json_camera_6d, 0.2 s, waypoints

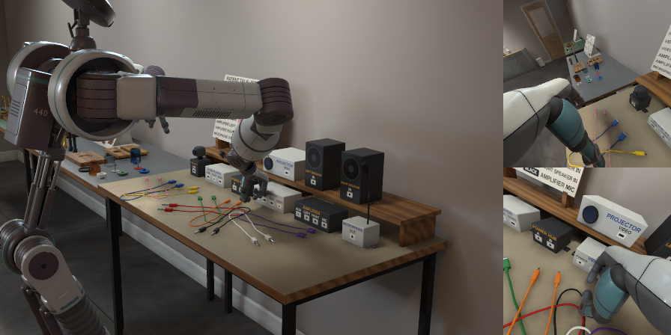R 1 129 2374, -14 91 39, 72 -17 67, 8, tips 24 38 134, 26 78 135, 9 54 93. L -380 -165 2540, 20 90 39, 58 21 -78, 83, tips 21 14 152, 22 -125 154, 8 -55 93. Base. Camera 1571, 0 -97 -26
{"right": {"position": [0.001, 0.129, 2.374], "rotation": [-0.676, -0.375, 0.635, 0.723, -0.171, 0.669], "gripper": 0.008, "thumb": [0.024, 0.038, 0.134], "index": [0.026, 0.078, 0.135], "middle": [0.009, 0.054, 0.093]}, "left": {"position": [-0.380, -0.165, 2.540], "rotation": [0.787, -0.383, 0.483, 0.584, 0.210, -0.785], "gripper": 0.083, "thumb": [0.021, 0.014, 0.152], "index": [0.022, -0.125, 0.154], "middle": [0.008, -0.055, 0.093]}, "base": [0.000, 0.000, 0.000]}

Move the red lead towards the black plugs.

{"right": {"position": [0.001, 0.134, 2.377], "rotation": [-0.677, -0.382, 0.629, 0.721, -0.177, 0.670], "gripper": 0.008, "thumb": [0.024, 0.038, 0.134], "index": [0.027, 0.079, 0.135], "middle": [0.008, 0.054, 0.093]}, "left": {"position": [-0.380, -0.165, 2.539], "rotation": [0.787, -0.383, 0.483, 0.583, 0.210, -0.785], "gripper": 0.083, "thumb": [0.021, 0.014, 0.152], "index": [0.022, -0.130, 0.153], "middle": [0.008, -0.055, 0.093]}, "base": [0.000, 0.000, 0.000]}
